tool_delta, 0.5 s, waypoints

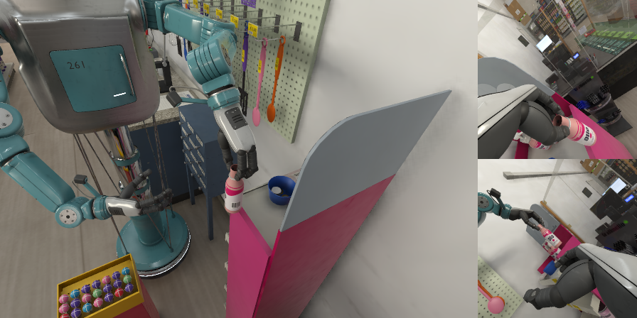R -201 512 457, 68 -4 73, 73 -7 -68, 69, tips 42 4 122, 21 88 126, 4 88 126. L 10 356 371, 2 100 0, -63 1 78, 16, tips 16 -30 124, 21 -62 125, 4 -60 126. Camera 581, 3 66 75, 100 -5 0

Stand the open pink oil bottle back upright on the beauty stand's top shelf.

R500500500500499500499t500500500i500499499m500500500 L446457541501500500485t500486496i499508498m500506497
